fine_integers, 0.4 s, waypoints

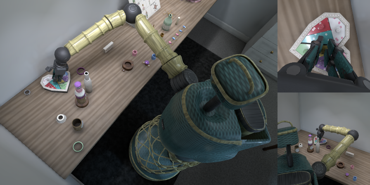R 843 -374 66, 32 11 -94, 31 -95 0, 13. Base. Camera 538 294 1154, -19 -45 -87, -98 8 17
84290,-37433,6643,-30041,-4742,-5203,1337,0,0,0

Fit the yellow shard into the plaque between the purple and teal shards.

84289,-37459,5641,-30037,-4740,-5210,807,3,0,2
